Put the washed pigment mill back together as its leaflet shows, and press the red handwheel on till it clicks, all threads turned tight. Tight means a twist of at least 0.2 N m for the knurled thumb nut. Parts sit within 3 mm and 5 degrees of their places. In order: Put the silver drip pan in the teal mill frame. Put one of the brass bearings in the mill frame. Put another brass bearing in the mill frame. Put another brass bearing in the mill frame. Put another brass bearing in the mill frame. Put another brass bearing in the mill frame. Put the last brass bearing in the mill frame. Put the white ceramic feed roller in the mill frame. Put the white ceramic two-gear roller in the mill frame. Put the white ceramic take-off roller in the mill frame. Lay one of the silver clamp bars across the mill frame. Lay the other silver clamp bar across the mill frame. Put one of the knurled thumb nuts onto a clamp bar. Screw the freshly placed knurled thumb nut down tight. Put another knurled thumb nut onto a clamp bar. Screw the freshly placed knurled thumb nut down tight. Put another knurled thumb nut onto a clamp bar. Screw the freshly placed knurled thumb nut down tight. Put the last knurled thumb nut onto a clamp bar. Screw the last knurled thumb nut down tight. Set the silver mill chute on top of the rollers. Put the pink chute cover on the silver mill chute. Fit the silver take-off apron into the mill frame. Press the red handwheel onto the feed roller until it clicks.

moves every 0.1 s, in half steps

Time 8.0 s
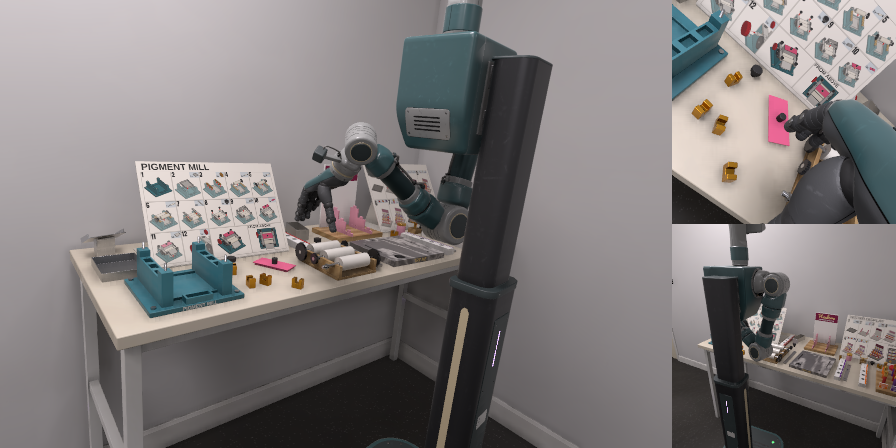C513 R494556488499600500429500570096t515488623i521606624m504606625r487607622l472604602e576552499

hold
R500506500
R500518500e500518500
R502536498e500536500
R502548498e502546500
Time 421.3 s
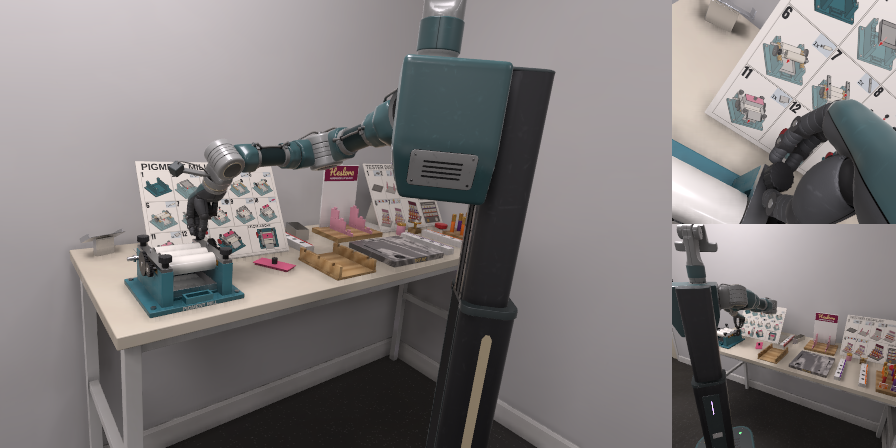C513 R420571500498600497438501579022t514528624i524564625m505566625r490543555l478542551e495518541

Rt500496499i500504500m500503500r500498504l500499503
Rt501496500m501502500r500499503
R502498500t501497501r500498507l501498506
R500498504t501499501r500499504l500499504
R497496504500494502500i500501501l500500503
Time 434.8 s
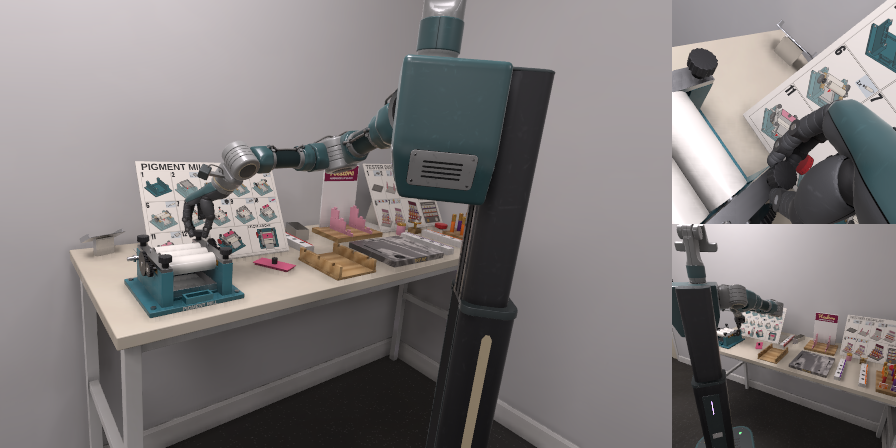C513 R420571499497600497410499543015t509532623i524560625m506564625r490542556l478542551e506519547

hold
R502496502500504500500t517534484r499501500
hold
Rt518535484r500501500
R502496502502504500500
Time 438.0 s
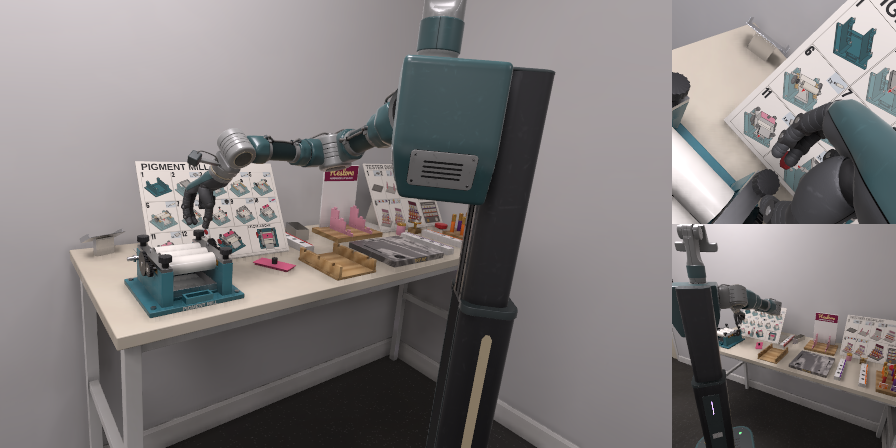C513 R420564499497600497417499556034t515522624i523571625m506572626r490540566l479539559e501517546

R502408498
R500400498
R502402502t500497500i500503500m500503500
R508412513500496498500t500492500i500509500m500509500e499460512
R516428530502492498500t500486500i500514500m500514499e519462524
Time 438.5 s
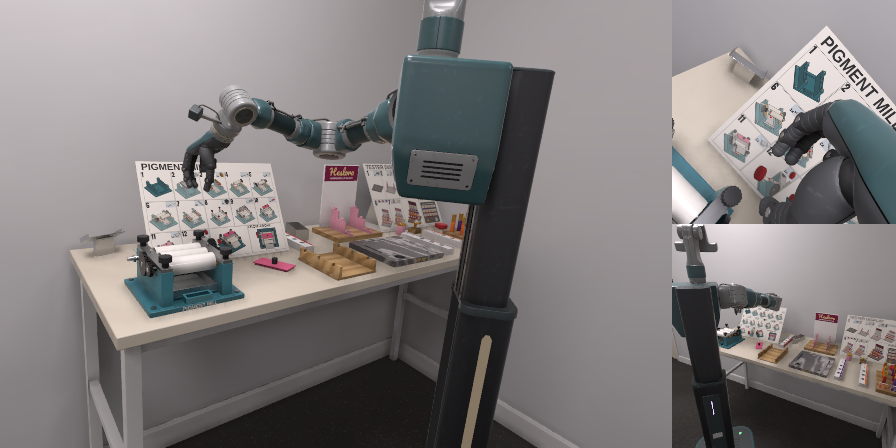C513 R421538500498600497416499555040t515519624i523575625m506575626r490540566l479539559e499509547

R527450555504486498500e547466538
R535470574504480498500e572470547
R543486589504476498500m500502500
R546494597506474497500i500501500
R549498599506472497500
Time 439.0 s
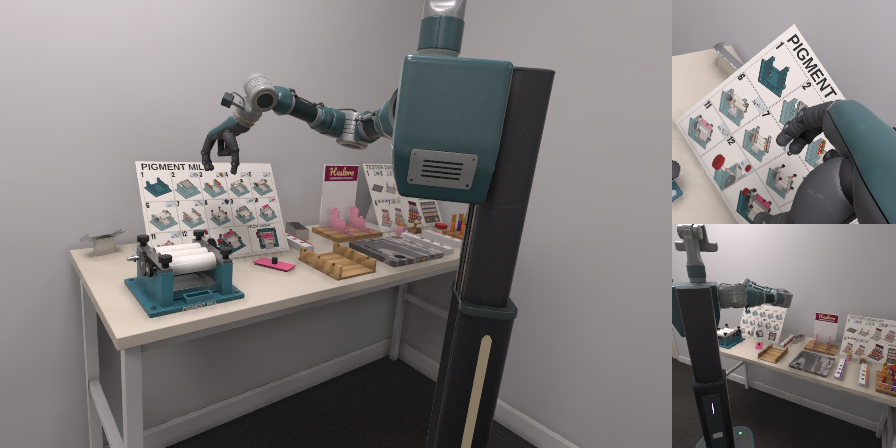C513 R429531518500600500409500541063t514508624i523586625m506586625r490540566l479539559e518501559

R549500599506472497500
R549500601506472497500
R551498602506472497500
R551498602506472499500
R551500600506472499500
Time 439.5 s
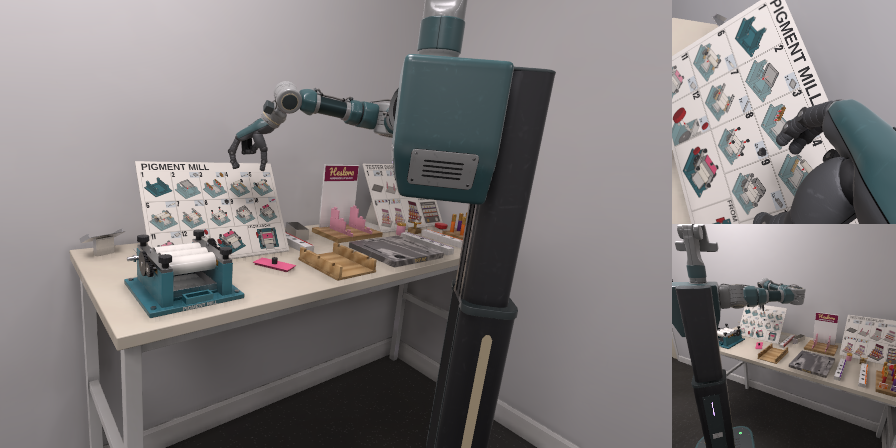C513 R443531547501600506401500515064t514507624i524586625m506586625r490540566l479539559e545490564

R549500601508472499500
R549500601508472499500
R551498600506472499500
R551498600506472501500e542486495
R551498600506472501500e528494495
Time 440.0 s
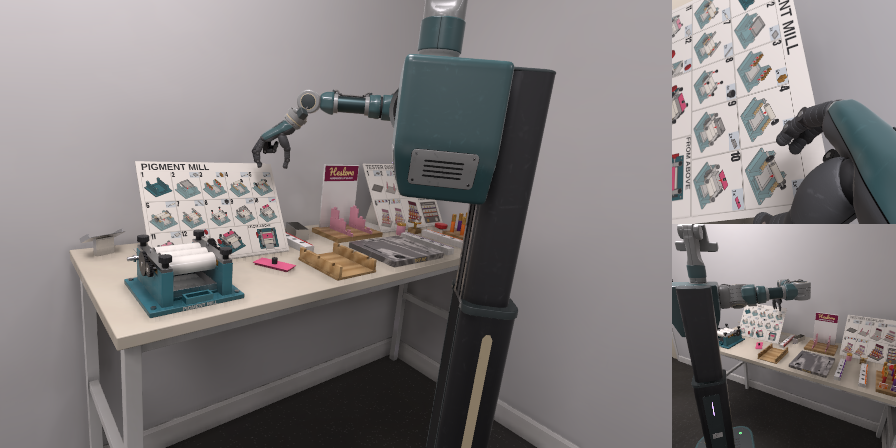C513 R454531571499599511400500492064t514507624i524586625m506586625r490540566l479539559e560482563

R551500600506472501500
R551500600508472501500
R548500597508470501500
R548504593506472501500
R545512585506474501500
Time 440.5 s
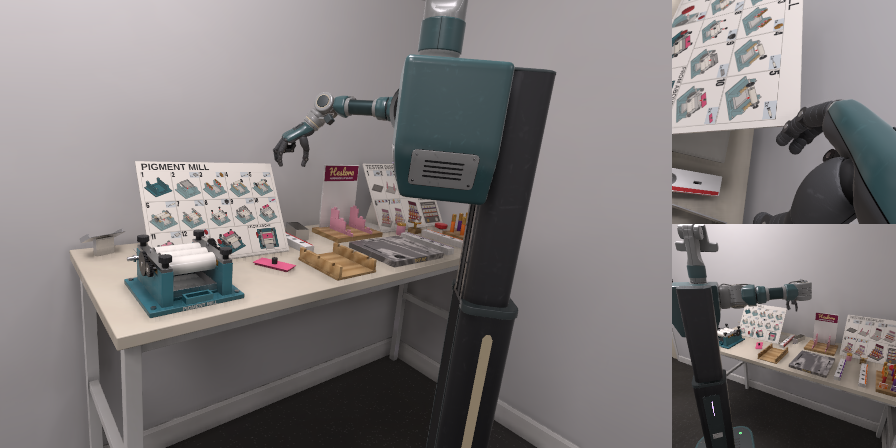C513 R467532601494598517406500466064t514507624i524586625m506586625r490540566l479539559e562482563

R537528568506480501500
R526548547504486500500
R515572524502492500500
R509588509502496500500
R506596501502498500500
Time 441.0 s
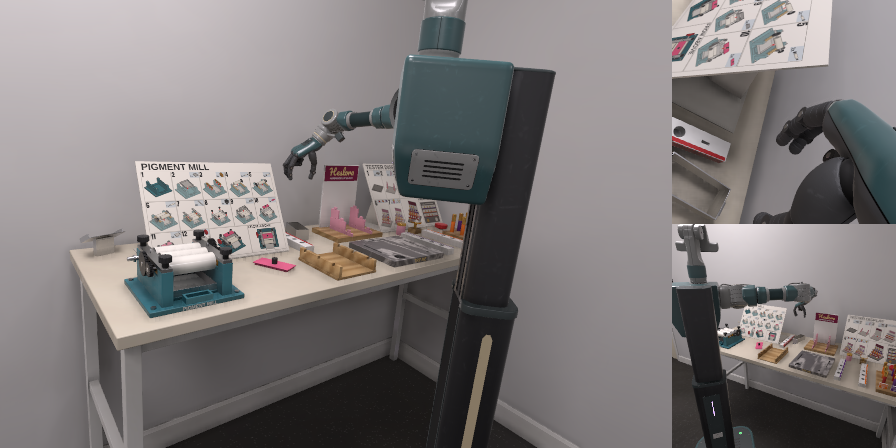C513 R473546613491598518410500456064t514507624i524586625m506586625r490540566l479539559e557485564

R504598498
R503600496
R503600496
R503592496
R501582496
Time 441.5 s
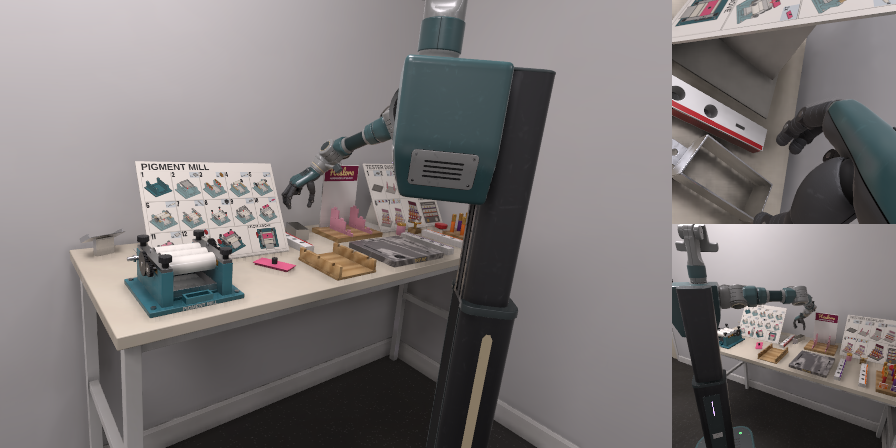C513 R473572613491598518411500455064t514507624i524586625m506586625r490540566l479539559e550492564

R501564496
R503546496
R502522498
R502506498
R501498496
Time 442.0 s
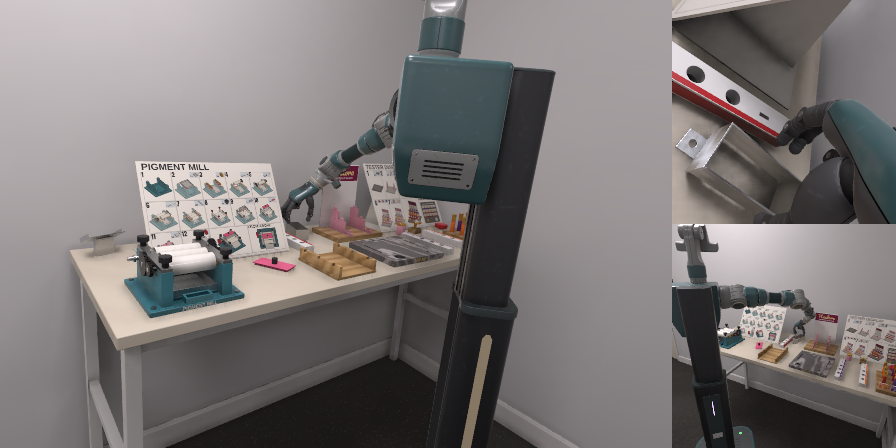C513 R473583613491598519410500456064t514507624i524586625m506586625r490540566l479539559e545497564

hold
hold
R499502494500502500500
R497510492502504500500
R499518492
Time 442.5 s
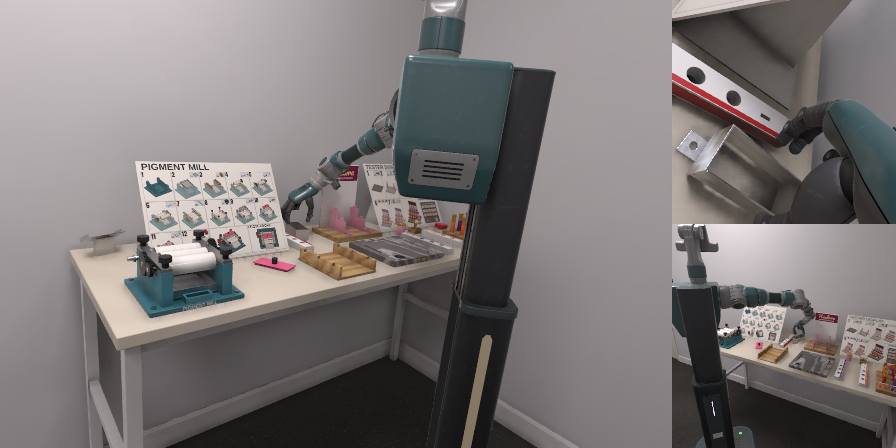C513 R473584613491598519410500456064t514507624i524586625m506586625r490540566l479539559e545497564

R501522494
R501524496
R502522498
R501518496
R504510498
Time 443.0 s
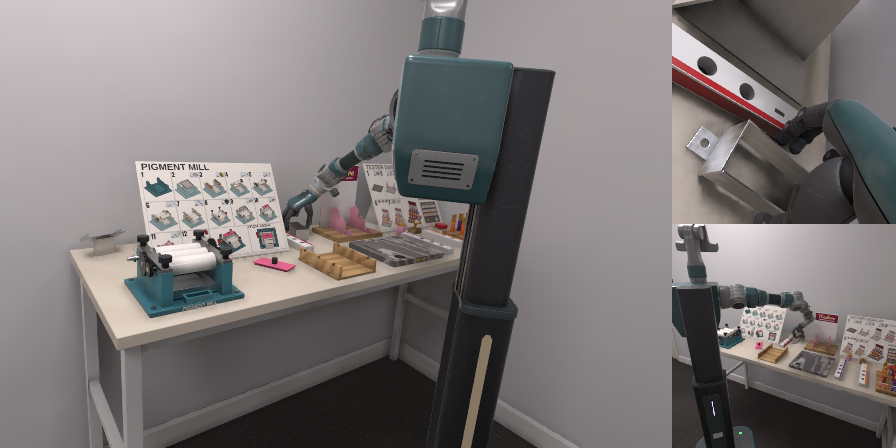C513 R472591612491598519410501457064t514507624i524586625m506586625r490540566l479539559e543500563

hold
R501500496
hold
R501498496t501506500i500495500m500495500
hold
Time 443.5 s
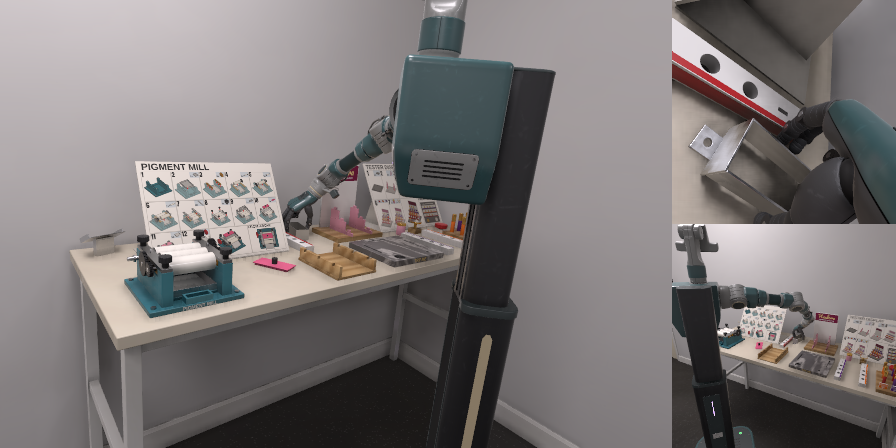C513 R472591612491598519410501457063t514508624i524586625m506586625r490540566l479539559e542501563

Rt500506500i500495500m500495500
Rt500505500i500495500m500495500
Ri500495500m500495500
Rt500499500i500495500m500495500
Ri500495500m500495500
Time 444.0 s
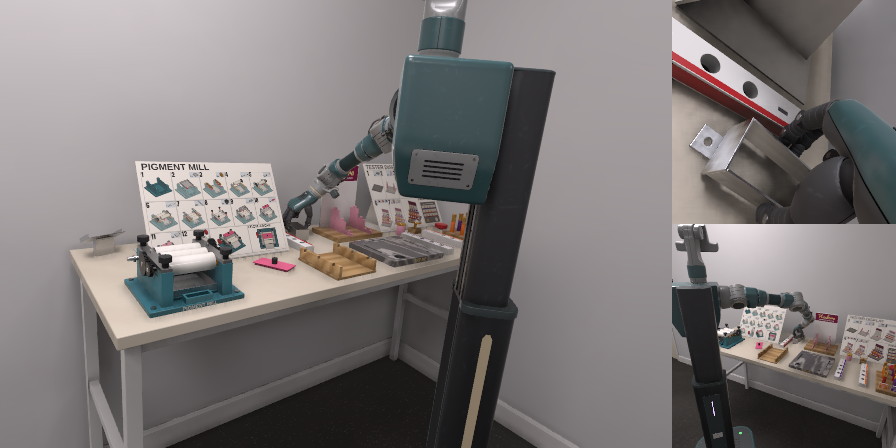C513 R473591612491598519410501457048t515515624i524578625m506578625r490540566l479539559e542501563

Rt500505500i500498500m500499500
Rt501515498i500497499m500497499r500500497l500500498
Rt502523497i499494499m500494498l501500497
Ri499491499m500492498r500500497
Rt501520496i499488498m499489497r500500497l501501497
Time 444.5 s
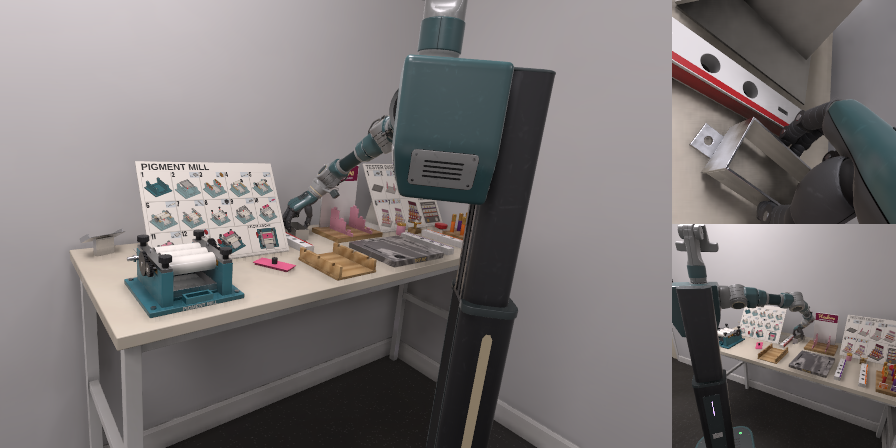C513 R473591612491598519410501457045t515517624i523577626m507577625r490540563l479539556e542501563

Rr500500497
Rl500500498
Rr500500497l500500498
hold
hold
R501496496r500501498l500501498
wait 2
R503478496r500501499l500501499
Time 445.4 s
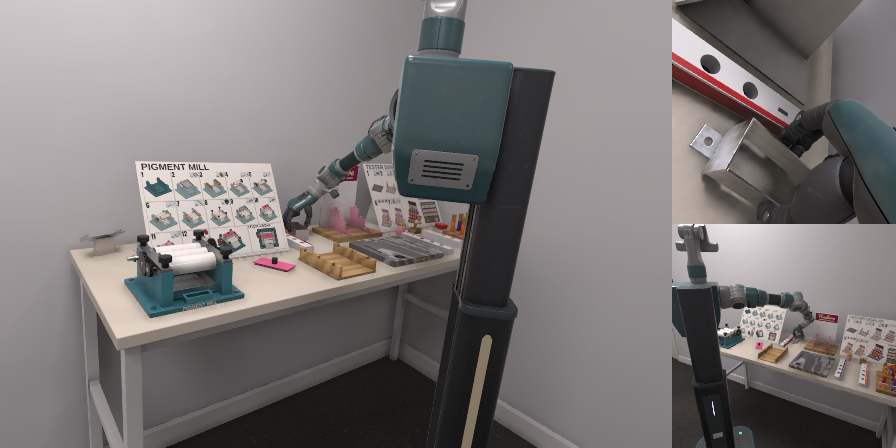C513 R472591612491598519410501457045t515517624i524576625m506577625r490541557l478541551e542501563

R504458498
R502432498
R500416496m500490498r499501499
R500402498
R500394498
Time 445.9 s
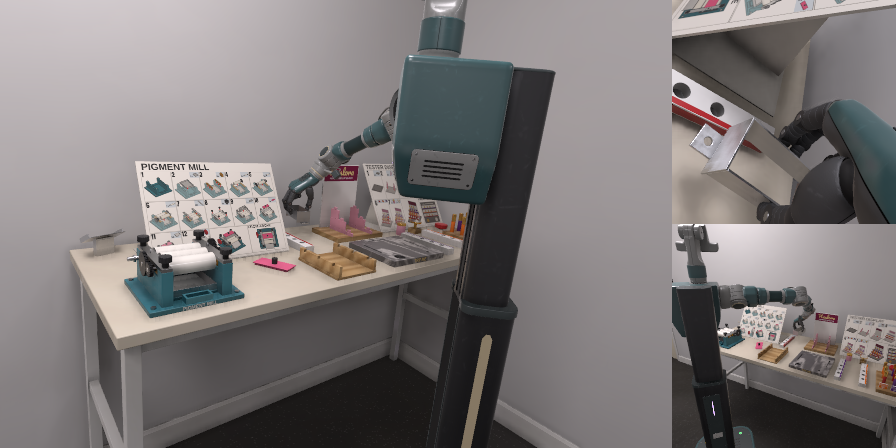C513 R473572612491598520410501457045t515517624i524576625m506577625r490542556l478542551e550492564

R502392498498502502500
R502392498
R500392498
R500394498
R500394496
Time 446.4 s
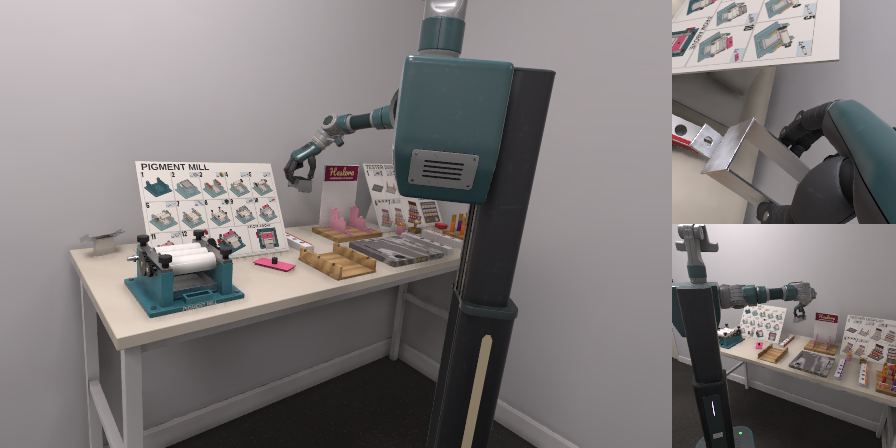C513 R473545612491598519409500458045t515517624i524576625m506576625r489542556l478542551e558484563

R499396492
R494408481500504500500
R485426464500510500500
R476448440500516500500
R468466419500522500500
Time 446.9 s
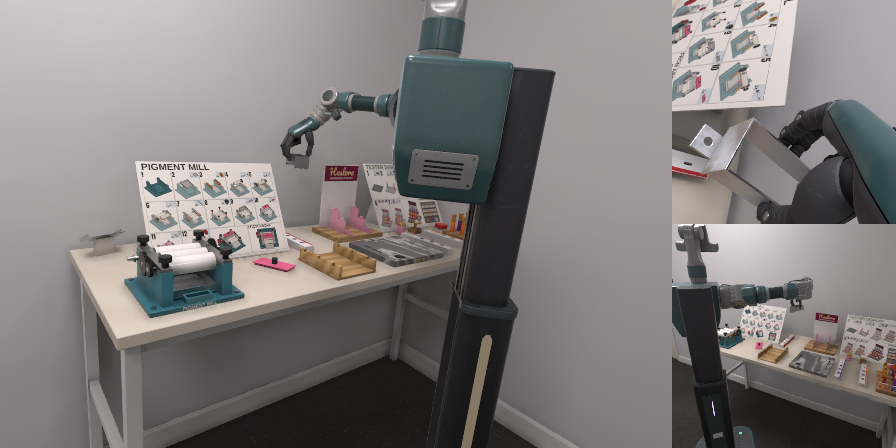C513 R470526606492598520407500463045t515517624i524576625m506576625r489542556l478542551e563480562

R462484402500526500500
R458492392500530502500
R456496389500530502500
R454498387500530502500
R454498389498530500500
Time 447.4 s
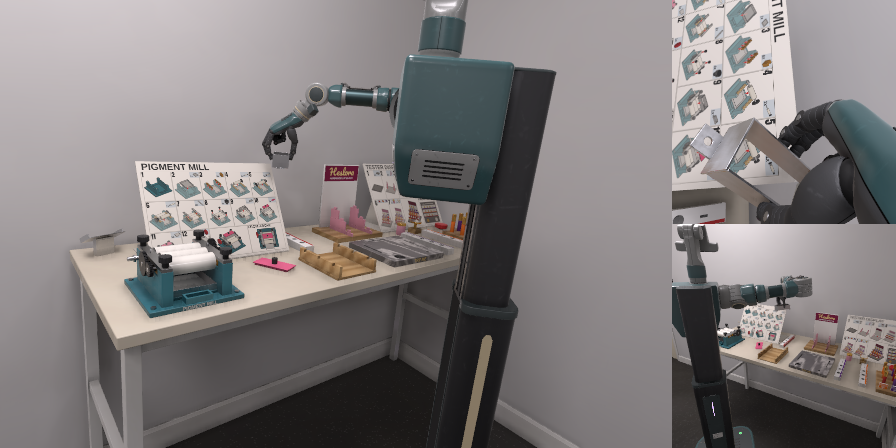C513 R458525576498598522400500490045t515517624i524576625m506576625r489542556l478542551e564477562

R454498389498532500500
R454498389498532500500
R454498387500532500500
R456496387500530500500
R456496389500530502500
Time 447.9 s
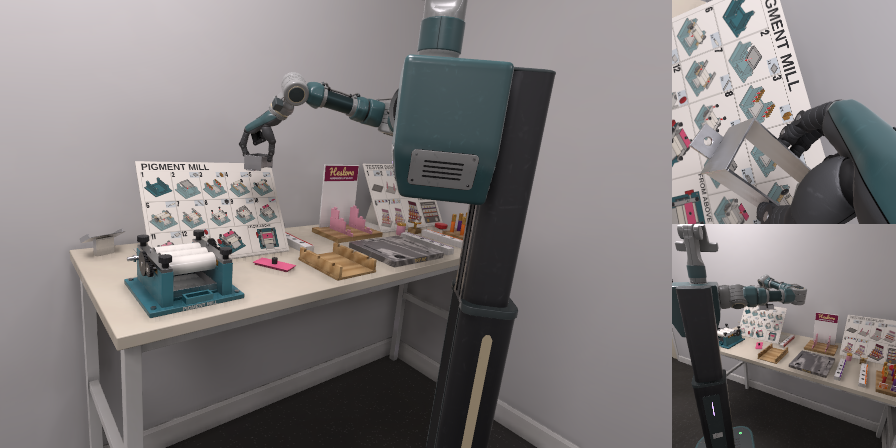C513 R446525548504598520402500517045t515517624i524576625m506576625r489542556l478542551e546491564

R456498389500532502500
R456496387500532500500e363568467
R456496387502530500500e361556453
R458496386502530500500e364542440
R458498386500530500500e371520433
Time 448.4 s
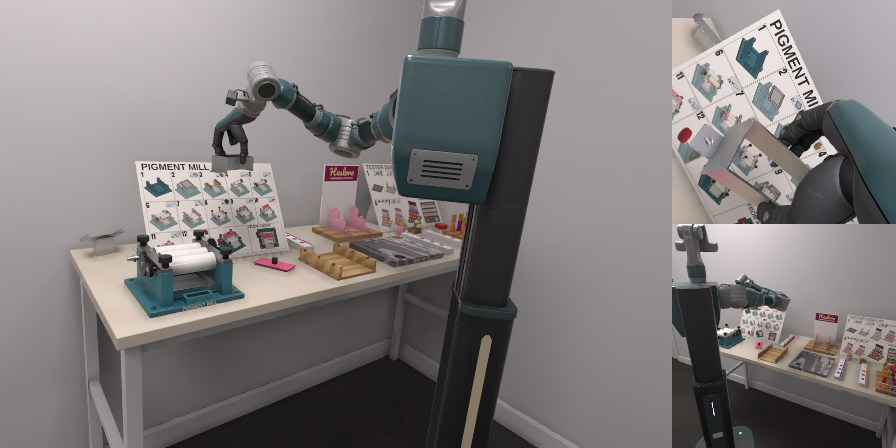C513 R434525520509598518410500544045t515517624i524576625m506576625r489542556l478542551e511507555

R458498388500530500500e383490434
R458498388502530500500e391450435
R458498390502530500500e399416432
R458496392500530500500e408406425
R459500396500530500500e419418417
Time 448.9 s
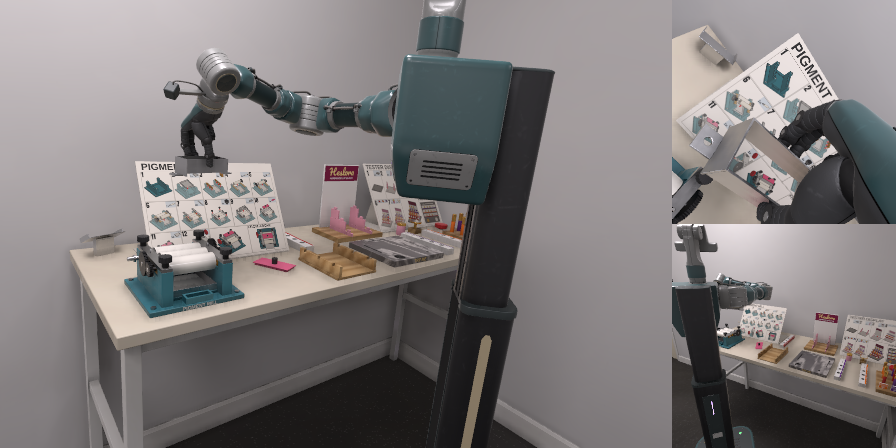C513 R423525492514598516425500566045t515517624i524576625m506576625r489542556l478542551e483494536

R465514410500526502500e434450420
R473530425500520502500e451480430
R484554450498514500500e470496453
R492574469498508500500
R498590486
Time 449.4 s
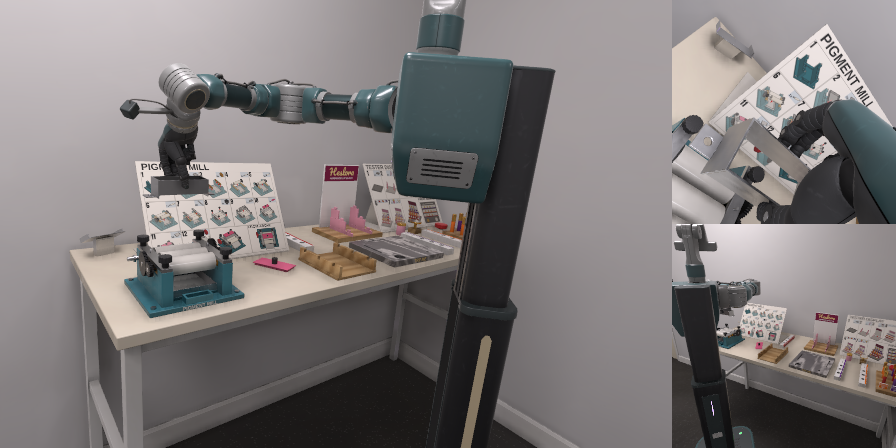C513 R417538477516598513436500576045t515517624i524576625m506576625r489542556l478542551e472489521

R501598496e493494489
R502594500e492488487
R502580500500500502500e495514489
R503568496e497534492
R504550498
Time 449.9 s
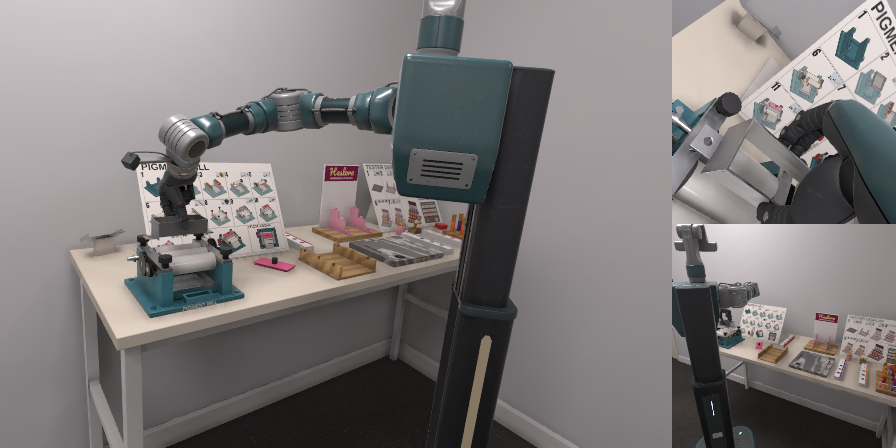C513 R417560477516598513436500576045t515517624i524576625m506576625r489542556l478542551e470493518

R502522498
hold
R502498498
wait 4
R502498500
hold
hold
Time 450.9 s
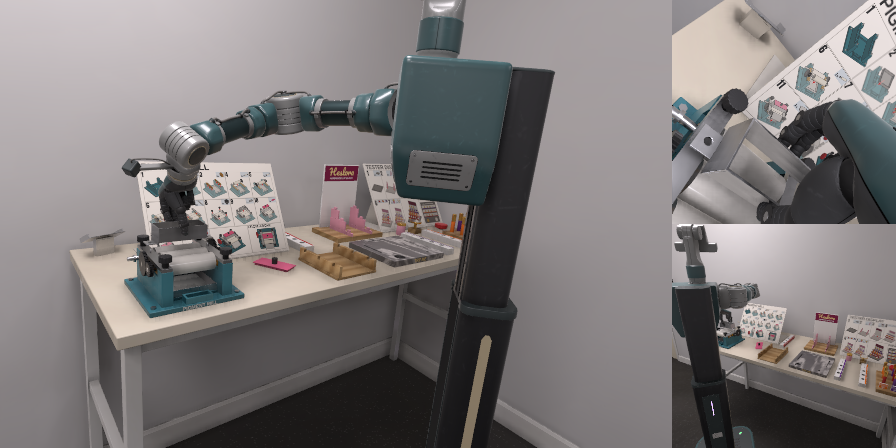C513 R416562477516598513436500576045t515517624i524576625m506576625r489542556l478542551e470494518

hold
R503504496498502496500
R505508495495506495500
R505510495
R504508498
R502508498
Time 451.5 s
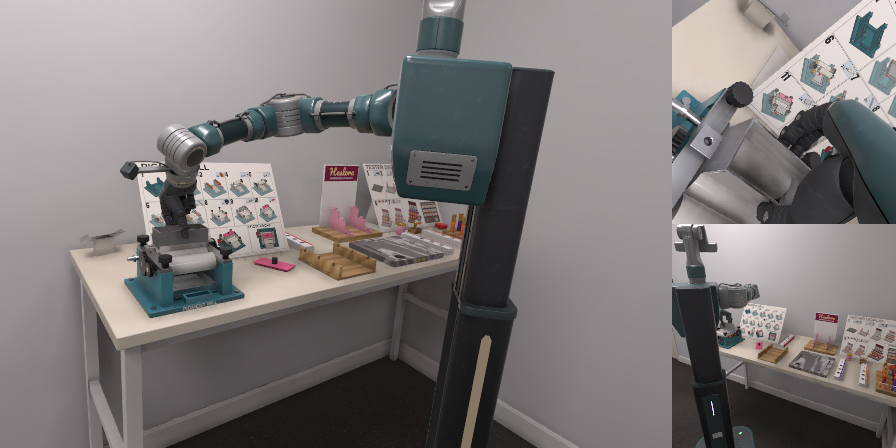C513 R417565477519598510438504578045t515517624i524576625m506576625r489542556l478542551e470496518

R502508498
R502506498
R502506498
R502506498
R502506498
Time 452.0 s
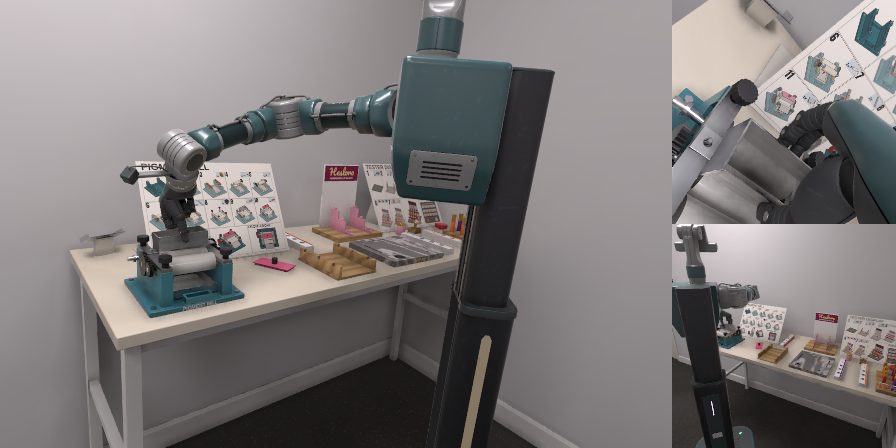C513 R417567477519598511438503578045t515517624i524576625m506576625r489542556l478542551e470497517

hold
hold
R502494498
R504486498
R504480500495498505500
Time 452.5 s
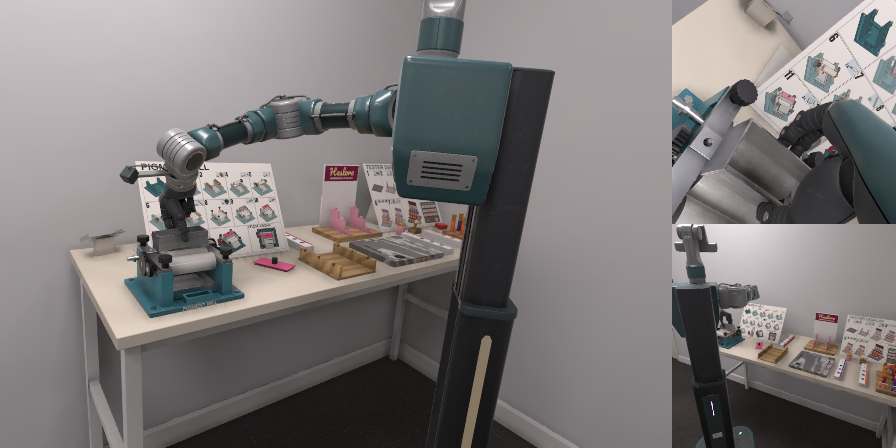C513 R417566477519598511438503578045t515516624i524576625m506576625r489542556l478542551e470497517

R504480500491498509500
R504486501493498507500
hold
hold
hold
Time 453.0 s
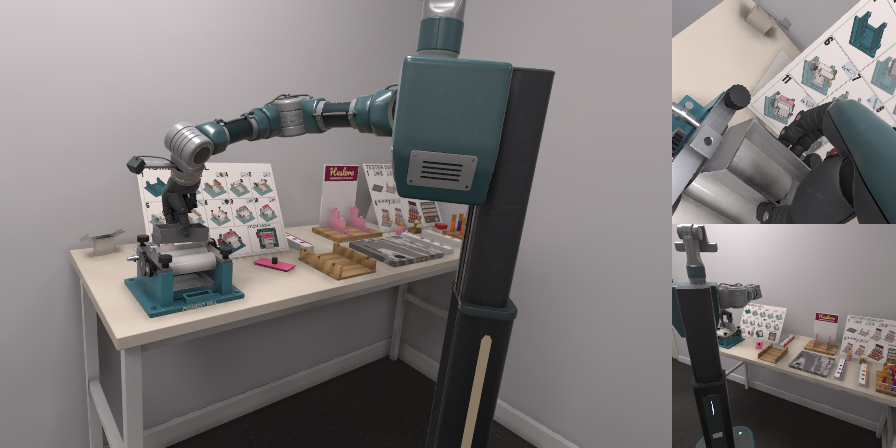C513 R417564477515599506436504577045t515516624i524576625m506576625r489542556l478542551e472496521

hold
R501498496503502496500
R500500496505502493500
R497504494503500494500
R500508496
